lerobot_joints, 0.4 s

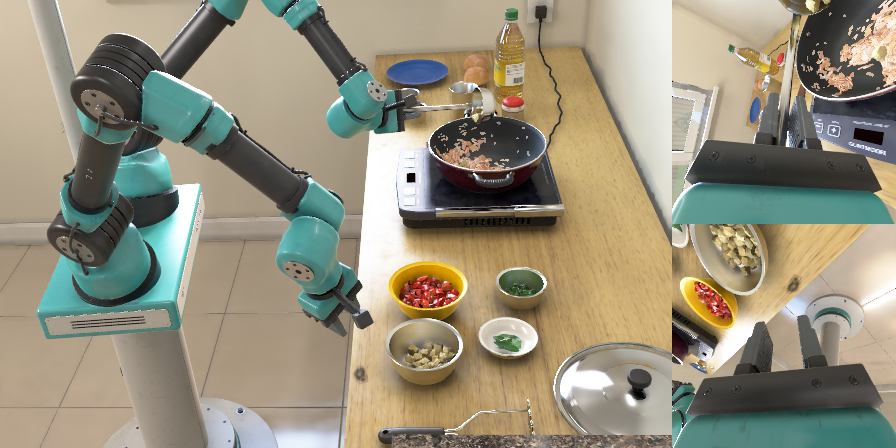R joints 21 20 114 0 31 22, 501 -465 180, 25 24 -94, -67 -66 -34, 32. L joints -18 42 104 63 -69 65, 685 191 244, 78 57 -27, 2 -44 -90, 16. Camera 535 -1554 1098, -2 83 -55, 100 -2 -8
{"right_j1.pos": 21.2, "right_j2.pos": 19.6, "right_j3.pos": 113.5, "right_j4.pos": -0.4, "right_j5.pos": 31.5, "right_j6.pos": 22.4, "right_grip.pos": 34, "left_j1.pos": -17.9, "left_j2.pos": 42.3, "left_j3.pos": 103.5, "left_j4.pos": 63.2, "left_j5.pos": -69.4, "left_j6.pos": 65.3, "left_grip.pos": 17}

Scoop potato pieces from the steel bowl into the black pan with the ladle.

{"right_j1.pos": 21.2, "right_j2.pos": 19.6, "right_j3.pos": 113.5, "right_j4.pos": -0.4, "right_j5.pos": 31.5, "right_j6.pos": 22.4, "right_grip.pos": 34, "left_j1.pos": -16.8, "left_j2.pos": 51.2, "left_j3.pos": 105.9, "left_j4.pos": 48.7, "left_j5.pos": -87.8, "left_j6.pos": 86.5, "left_grip.pos": 0}
